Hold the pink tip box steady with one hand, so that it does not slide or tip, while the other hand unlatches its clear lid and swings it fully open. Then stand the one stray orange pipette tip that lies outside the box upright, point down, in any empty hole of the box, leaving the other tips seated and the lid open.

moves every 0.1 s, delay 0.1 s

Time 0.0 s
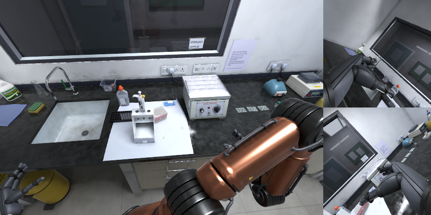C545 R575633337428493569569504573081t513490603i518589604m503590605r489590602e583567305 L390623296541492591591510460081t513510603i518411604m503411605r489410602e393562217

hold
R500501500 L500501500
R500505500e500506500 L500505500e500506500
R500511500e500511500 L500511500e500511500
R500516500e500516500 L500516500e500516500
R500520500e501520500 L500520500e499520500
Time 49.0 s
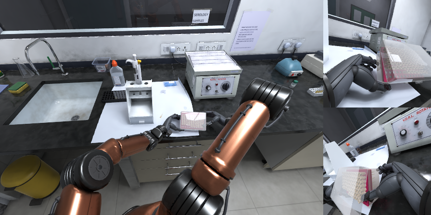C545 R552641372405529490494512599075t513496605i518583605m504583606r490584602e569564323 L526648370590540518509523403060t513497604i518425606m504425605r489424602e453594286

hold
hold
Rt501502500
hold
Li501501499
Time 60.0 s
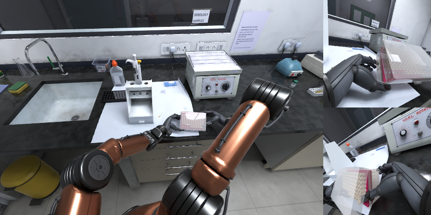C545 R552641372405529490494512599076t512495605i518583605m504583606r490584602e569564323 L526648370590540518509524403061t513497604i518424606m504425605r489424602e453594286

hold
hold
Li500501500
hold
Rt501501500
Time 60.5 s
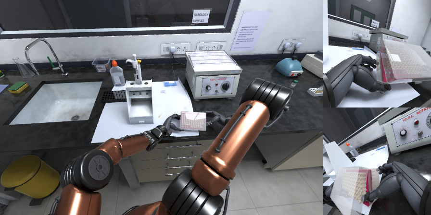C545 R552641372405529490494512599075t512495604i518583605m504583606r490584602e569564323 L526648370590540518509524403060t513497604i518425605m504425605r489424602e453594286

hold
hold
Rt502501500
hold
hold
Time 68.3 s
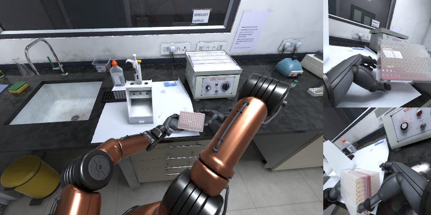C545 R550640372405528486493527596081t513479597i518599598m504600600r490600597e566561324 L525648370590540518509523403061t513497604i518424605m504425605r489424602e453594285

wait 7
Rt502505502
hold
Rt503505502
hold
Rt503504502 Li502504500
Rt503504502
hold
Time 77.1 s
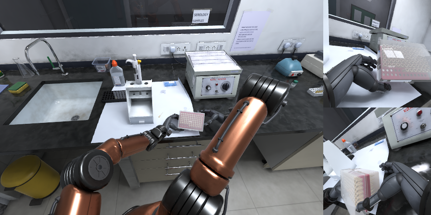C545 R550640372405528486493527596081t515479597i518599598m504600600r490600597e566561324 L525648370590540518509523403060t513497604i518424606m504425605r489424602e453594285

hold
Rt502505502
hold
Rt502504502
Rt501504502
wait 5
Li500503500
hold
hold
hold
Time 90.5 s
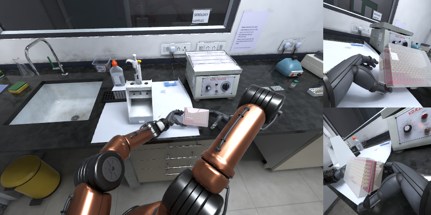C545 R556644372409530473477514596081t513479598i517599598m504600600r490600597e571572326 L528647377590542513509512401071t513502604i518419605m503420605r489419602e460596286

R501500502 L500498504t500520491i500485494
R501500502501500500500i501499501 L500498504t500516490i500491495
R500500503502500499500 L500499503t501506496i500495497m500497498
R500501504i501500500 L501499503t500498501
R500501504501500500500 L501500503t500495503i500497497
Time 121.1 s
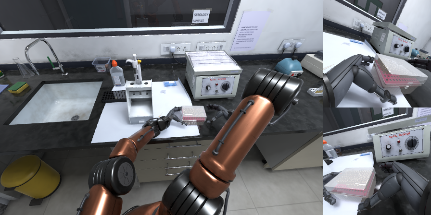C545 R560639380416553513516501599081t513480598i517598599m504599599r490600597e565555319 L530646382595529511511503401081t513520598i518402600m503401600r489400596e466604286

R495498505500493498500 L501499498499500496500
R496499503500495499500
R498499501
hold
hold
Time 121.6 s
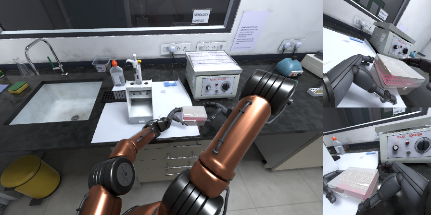C545 R558638382416554505506500600081t513480598i517598599m504599599r490600597e564556321 L531646381596524510511501401081t513520598i518402600m503401600r489400596e466604286

hold
Li503493496m500494500
Lm500488496
Li503493495m500488495
Li502493495m500489495
Li501493495m500492497
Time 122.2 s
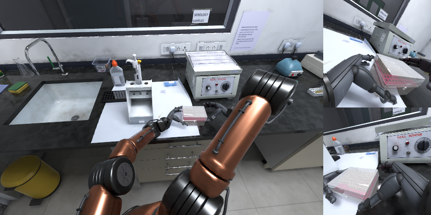C545 R558638382416554506507500600081t513480598i517598599m504599599r490600597e564556321 L531646381596524510511501401081t513520598i521395596m503388596r489400596e466604286

Li501493495m500494497
Li501494494m500494497
Li501494494m500494496
Li501494494m500495497
Li500494494m500495497
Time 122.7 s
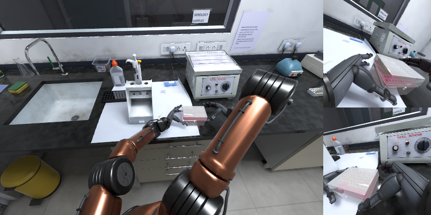C545 R558638382416554506507500600081t513480598i517598599m504599599r490600597e564556321 L531646381596524510511501401081t513521598i522387590m503378591r489400596e466604286

Li500494494m500496497
Li500494494m500496497
Li500498498m500498498
L501500499500498499500i500498498
L503500498500495498500i500499498m500499499
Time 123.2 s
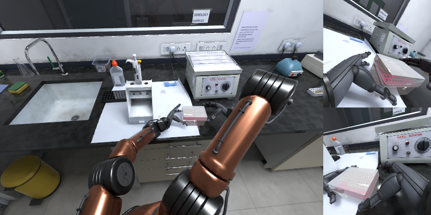C545 R558638382416554506507500600081t513480598i517598599m504599599r490600597e564556321 L531646381596524512512501401081t513521598i522381584m503373587r489400596e466604286

L504500498501494498500
L504499497501494499500
L504500497500494499500
L503500498500495499500i501498498
L502500498500497499500e497502501
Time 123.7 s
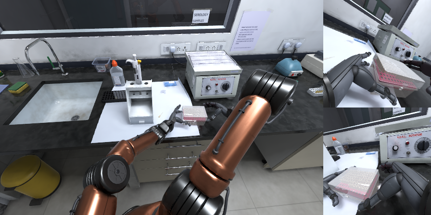C545 R558638382416554506507500600081t513480598i517598599m504599599r490600597e564556321 L533646380595521522523501403081t513520598i522382585m503371586r489400596e462603287

hold
Li500498498
hold
Lt499499501i500499498r500502502
Lt497495503i500499498r499505502
L500500500
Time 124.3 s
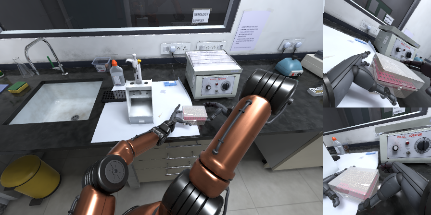C545 R558638382416554506507500600081t513480598i517598599m504599599r490600597e564556321 L533645380595521523524501403081t513520598i522380582m503371586r489401597e462603287

Lt495494502i500498498r500505502
Lt495494502i500498498r500505502
Lt497494502r500505502
Lt498497501i500499498r500505502
Lt498500500i500499498r501505501
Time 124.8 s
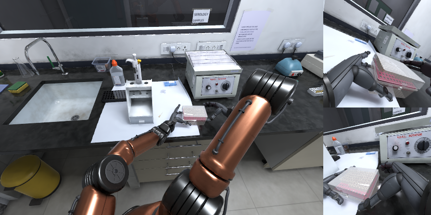C545 R558638382416554506507500600081t513480598i517598599m504599599r490600597e564556321 L533645380595521523524501403081t506511602i522379581m503371586r489408600e462603287

hold
Li500498498
Lt500499500i500498498r500503501
hold
Li500499498
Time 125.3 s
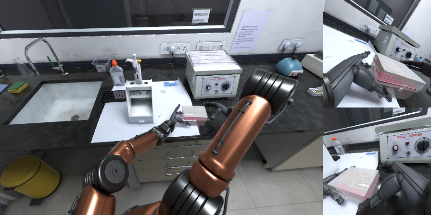C545 R558638382416554506507500600081t513480598i517598599m504599599r490600597e564556321 L533645380595521523524501403081t505513601i522379581m503371586r489410600e462603287

hold
R500500499 L500500499
R499500497 L500500498
R499500495 L499500495
R499499494 L499500493
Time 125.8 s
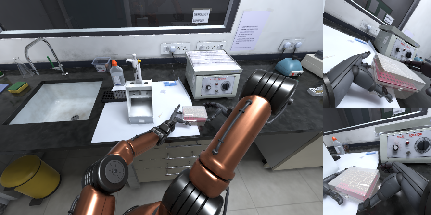C545 R558638381416554506507500600081t513480598i517598599m504599599r490600597e564556320 L533645380595521523524501403081t506513601i522380582m503371586r489409600e461602286

R498499492 L498499492
R498500490 L498499490
R497500488 L498500489
R497500487500499500500 L499499488
R497499487 L499500488
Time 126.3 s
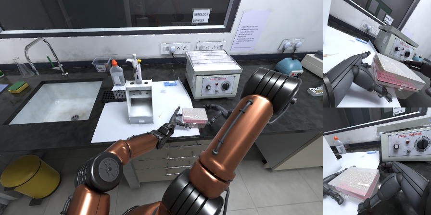C545 R557638376416554505506500600081t513480598i517598599m504599599r490600597e564554318 L532645375595521524524501403081t506513601i522380582m503371586r489409600e458597286

R497499488 L498500489
R497500489500499500500 L498500490
R498501491 L499500492
R498501493500499500500 L499500494
R498500495
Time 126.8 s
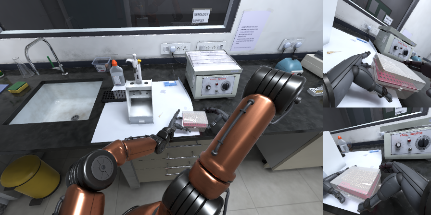C545 R555638370416554504505500600081t513480598i517598599m504599599r490600597e564552317 L532646369595521524524501403081t506513601i522380582m503371586r489409600e455594286

L500499498
hold
hold
hold
R499500500t500509505i500489506m500489506r500488506 L500500500
R498500501t500512506
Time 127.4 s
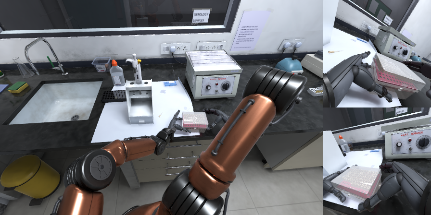C545 R555638369416554504504500600081t513480598i517598599m504599600r490600597e564552317 L532645369595521523524501403081t506513601i522380582m503371586r489409600e455594286

Ri500489506m500489505r500488504
R499500500t500504501i500501499m500496501r500496501
Rt501503501i500500499r500496500
Rt501507502i500496501m500499500
Rt500510503i500493503m500496501
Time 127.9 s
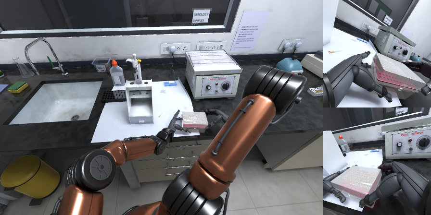C545 R554638369416554504504500600081t512487602i518592602m504589605r490586602e564552317 L532645369595521523524501403081t505513601i522379582m503371586r489409600e455594286

hold
Ri499494502
hold
Rt501509503
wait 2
R499499500497500500500
R499498501494500500500
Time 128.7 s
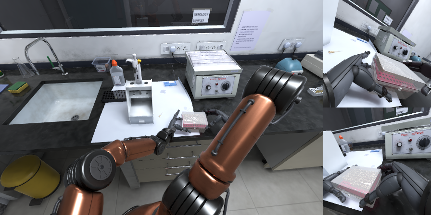C545 R555638369416554503504501600081t511487602i518591603m504589605r490585602e563552317 L531645369595521523524501403081t505513601i522379581m503371586r489409600e455594286

R499497502491500500500
R500496503488500500500
R500495503486500500500
R499495504484500500500
R499495505484500501500
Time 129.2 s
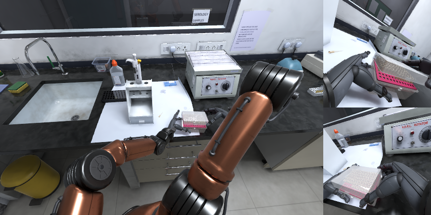C545 R555636370416553490504524597081t511487602i518591603m504589605r490585602e559549318 L532645369595521523524501403081t505513601i522379581m503371586r489409600e455594286

R500496504485500501500t503510503i498495502
R500498502490500500500
hold
hold
Rt500509502i498493502
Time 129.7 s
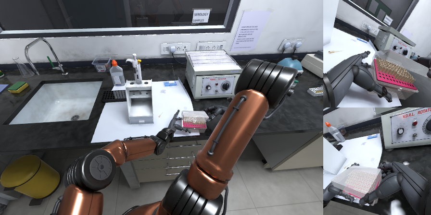C545 R555634371416551483504537593081t513488603i518592603m503589605r490585602e558549319 L532645369595521523524501403081t505513601i522379581m503371586r489409600e455594286

hold
Re506499496
R499501499t499508502i499494502e510499492
Re510500491
Re510500491
Re511501490
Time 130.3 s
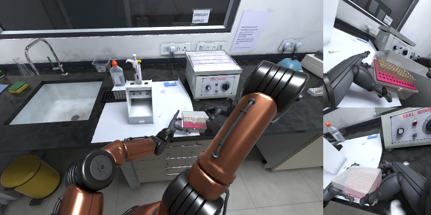C545 R555635371416551483504537593081t513489603i518591603m503588605r490585602e562549315 L532646369595521523524501403081t505513601i522379581m503371586r489409600e455594286

Re511501490
Re510502490
R499499500498500500500e508502492
R500498502493500501500
R500496504487500501500t499507502i499493502m501496500
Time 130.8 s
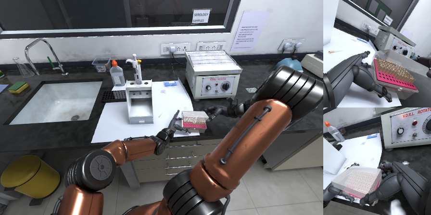C545 R555634372416550481504541591081t512489603i518591603m503588605r490585602e566549311 L532646369595521523524501403081t505513601i522379581m503371586r489409600e455594286

R500495506484500501500
R500495506482500501500
R500496506481500501500
R500496507482500500500
R500497507482499500500
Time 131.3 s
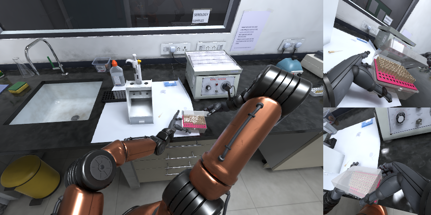C545 R555632375415541466504569573081t512488603i518590603m503588605r490585602e564553317 L532646369595521523524501403081t505513601i522379581m503371586r489409600e455594286

R500497507482499501500
R500498507482500501500
R500498507482500501500
R500499508481500500500
R500500508481500500500e502526517
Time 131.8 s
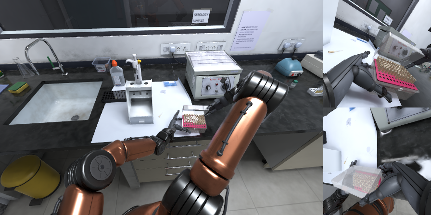C545 R555630379415526454503590544081t512488603i518591603m504588605r490585602e564563327 L532646369595521523524501403081t505513601i522379581m503371586r489410600e455594286

R500500507482500501500
R500500507483500501500
R500501507483500501500
R500501506484500501500
R499501505487500501500
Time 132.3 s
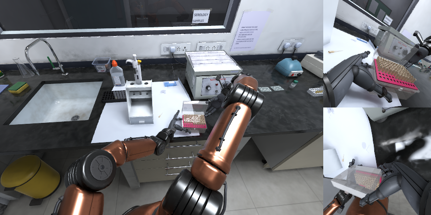C545 R555631382415510449502599516081t512488603i518590603m504588605r490585602e564577334 L532646369595521523524501403081t505513601i522379581m503371586r489410600e455594286

R499500504490500501500e503533506
R500500502e505521500
hold
R500498499
hold
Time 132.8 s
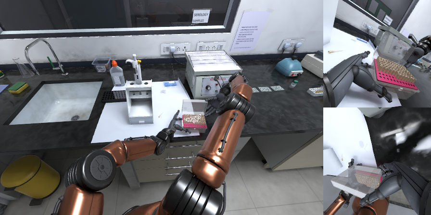C545 R555631384415504448502600504081t512488603i518590603m504588605r490585602e564590338 L532646369595521523524501403081t505513601i522379581m503371586r489410600e455594286

hold
R500500500t500507502i499495502m501496501
Rt500503501i499498501m500498501
R499500499499500500500t500499500i500500499m500501500
Rt500497499i500502498m500502499r500503500
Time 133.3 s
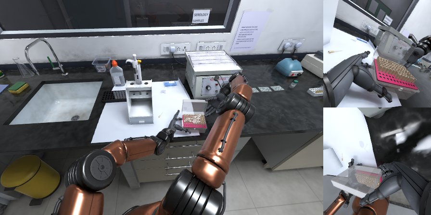C545 R555631384415503448502600504081t512487602i518592603m503589605r490585602e564590338 L532646369595521523524501403081t505513601i522379581m503371586r489410600e455594286

Rt500496499i500504497m500505498r500505500
Rt501491495i500514491m500511493r500516494
Rt505484488i500517488m500513491r500518490
Rt501489492i500511492m500511493
Rt498494495i500502499r500507495
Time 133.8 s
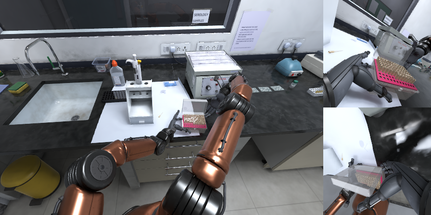C545 R555631384415503448502600503081t515477596i518607592m503602597r489603594e564590338 L532646369595521523524501403081t505513601i522379581m503371586r489410600e455594286

Rt497497498i500497503
Rt499500500
hold
Ri499498501
R499499500
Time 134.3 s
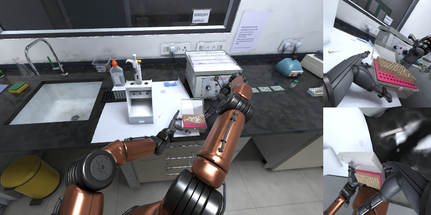C545 R555631384415503448502600503081t513474594i518605594m503605596r489605593e564590338 L532646369595521524524501403081t505513601i522379581m503371586r489409600e455594286

R499499499i499498501
R498500499501500500500
Ri500498501
R499500498501500500500
R499501498
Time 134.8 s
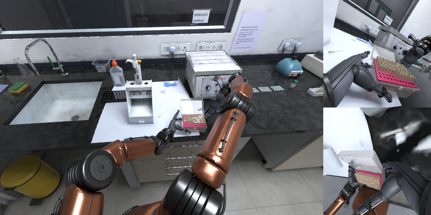C545 R554631383415504448502600504081t513474594i517604595m503605596r489605593e564588338 L532646369595521523524501403081t505513601i522379581m503371586r489409600e455594286

R499501498501500500500
R499501498502500500500
R499501499
R499501499501500500500
R499502499
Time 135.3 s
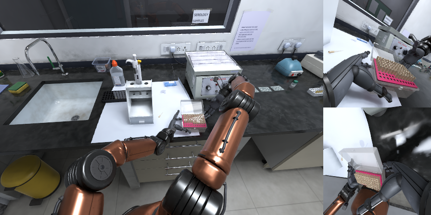C545 R554632383415505448502600507081t513474594i517604595m503605596r489605593e565585336 L532646369595521523524501403081t505513601i522379581m503371586r489409600e455594286

R499501499501500500500
R500501499
R500501499502500500500
R500502499i501500500
R499501500
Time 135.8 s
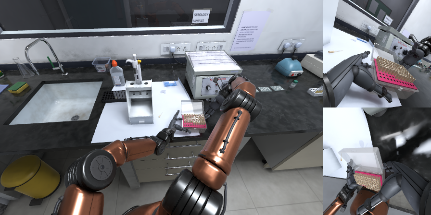C545 R554633382415506448502600509081t513474594i518603595m503605596r489605593e565584335 L532646369595521523524501403081t505513601i522379581m503371586r489409600e455594286

R500501500
R502501499
R504501499
R505501499i499500500
R506500498
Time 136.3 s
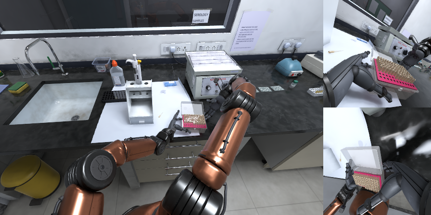C545 R555634382415506448502600509081t513474594i518604595m503605596r489605593e566585336 L532646369595521523524501403081t505513601i522379581m503371586r489409600e455594286

R508499498
R509499498
R510499498
R507499498
hold
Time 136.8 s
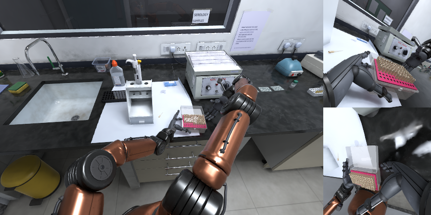C545 R559634381415506448502600509081t513474594i517604595m503605596r489605593e567588336 L532646369595521523524501403081t505513601i522379581m503371586r489409600e455594286

hold
hold
hold
Rt500502502i499498503m500491503r500497502
Rt500507505i497493506m500461501r500478506
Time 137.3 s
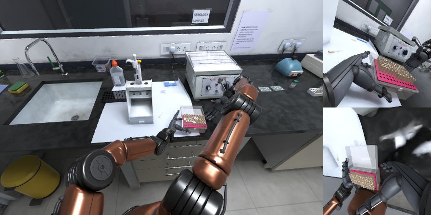C545 R560634381415506448502600509081t513474594i517604595m503604596r489605593e567588336 L532646369595521523524501403081t505513601i522379581m503371586r489409600e455594286

Rt501512508i496488508m501439483r501440493
Rt502513507i497487507m501445470r502434469
Ri498491504m503469467r502454460
Rt499505502r501485470
Rr501497486
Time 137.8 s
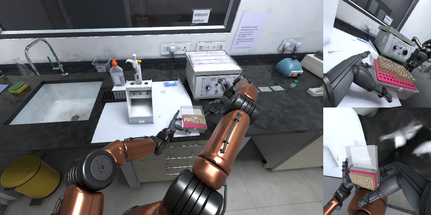C545 R559634381415506448502600509063t514488603i513590604m505538566r491534561e567588336 L532646369595521523524501403081t505513601i522379581m503371586r489409600e455594286

Rm500499496
Rr500499497 Lt499506497i500499498r499495498
Lt499508496
Lt499511494r497495498
Lt497507496i500498498r498495498
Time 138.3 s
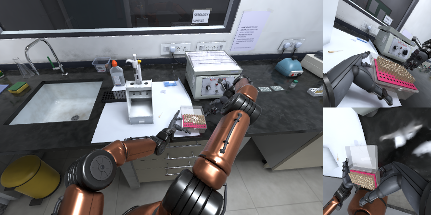C545 R559634381415506448502600509062t512489603i513590604m505537562r491533556e567588336 L532646369595521523524501403081t504520598i522379582m503371586r488405598e455594286

Lt496504497i500498498r499495498
Lt496501498r501495498
Lt496500499i501499498r501495498
Lt497500499r500495497
Lt498501499r500495497
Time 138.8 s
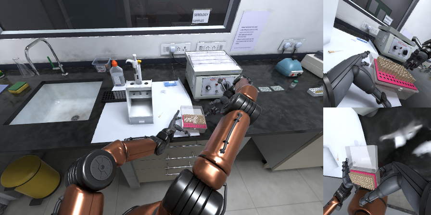C545 R559634381415506448502600509062t512489603i513590604m505537562r491533556e567588336 L532646369595521523524500403081t499524594i523379581m503371586r487397595e455594286

Lt498501499r500495497
Li500498498r500495497
Lt499500500
Lt500499501r500497498
Li500499499
